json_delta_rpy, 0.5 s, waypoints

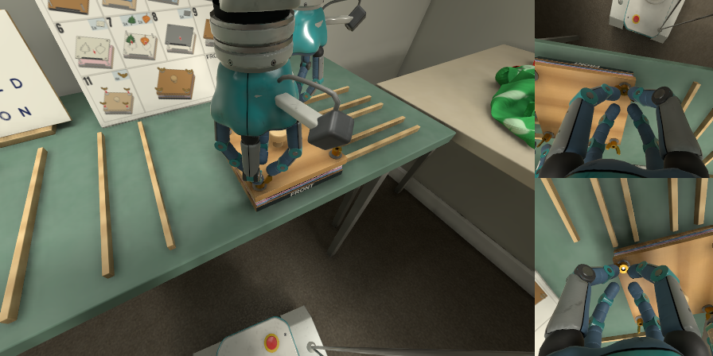R 471 -191 880, 1 -1 -100, -61 79 -1, 20, tips 0 -17 123, 16 0 123, 0 17 123, -17 0 123. L 324 -80 881, 0 0 -100, -88 47 0, 18, tips 0 16 123, 15 0 123, 0 -16 123, -15 0 123. Base. Head -20 50. Camera 149 -27 1076, 60 -22 -77, -34 -94 0

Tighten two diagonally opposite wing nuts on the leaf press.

{"right": {"position": {"x": 0.0, "y": 0.0, "z": -0.1}, "rotation": {"roll": -0.1, "pitch": 0.5, "yaw": 66.7}, "thumb": {"thumb_x": 0.0, "thumb_y": -0.1, "thumb_z": 0.0}, "index": {"index_x": 0.5, "index_y": 0.0, "index_z": 0.5}, "middle": {"middle_x": 0.0, "middle_y": 0.1, "middle_z": 0.0}, "ring": {"ring_x": 0.9, "ring_y": 0.0, "ring_z": 0.0}}, "left": {"position": {"x": -0.3, "y": 0.0, "z": 0.0}, "rotation": {"roll": 0.1, "pitch": 0.0, "yaw": 67.0}, "grip": 0.15, "thumb": {"thumb_x": 0.0, "thumb_y": 0.8, "thumb_z": 0.3}, "index": {"index_x": 1.0, "index_y": 0.0, "index_z": 0.2}, "middle": {"middle_x": 0.0, "middle_y": -1.0, "middle_z": 0.5}, "ring": {"ring_x": -1.5, "ring_y": 0.0, "ring_z": 0.6}}, "base": {"forward": -0.5, "left": 0.0, "turn_left": 0.0}}
